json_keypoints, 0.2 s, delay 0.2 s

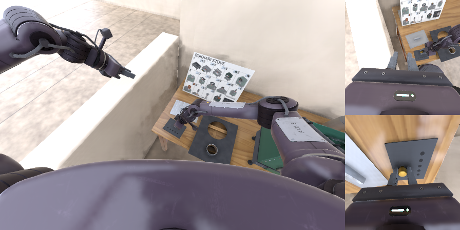R 473 -9 23, 18 29 -94, -86 51 0, 23. L 532 214 401, 43 -44 -79, -71 -70 0, 26. Base. Camera 123 5 755, 50 2 -87, 4 -100 0
{"right": {"points": [452.5, -44.3, 136.2, 492.1, -20.2, 23.4, 454.9, 1.7, 23.2]}, "left": {"points": [480.7, 266.3, 495.8, 516.1, 197.6, 401.2, 548.7, 230.0, 401.1]}, "base": [0.0, 0.0, 0.000]}

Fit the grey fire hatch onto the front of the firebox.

{"right": {"points": [451.6, -44.5, 157.1, 487.2, -17.6, 44.6, 459.7, -1.5, 44.3]}, "left": {"points": [481.0, 266.3, 495.7, 516.4, 197.6, 401.1, 549.0, 230.0, 400.9]}}
